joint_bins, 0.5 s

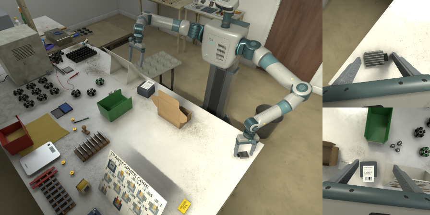R joints 106 75 -93 115 -92 87 -139, 555 -456 1109, 27 0 -96, -2 -100 0, 110. L joints 76 70 -105 99 69 -61 84, 543 530 797, 12 12 -99, 72 -69 0, 100. Torso joints 750. Base. Camera 1480 620 2015, -53 -47 -71, -65 76 -1

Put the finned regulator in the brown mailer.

128 128 128 128 128 128 128 220 128 128 128 128 128 128 128 157 128 128 128 128
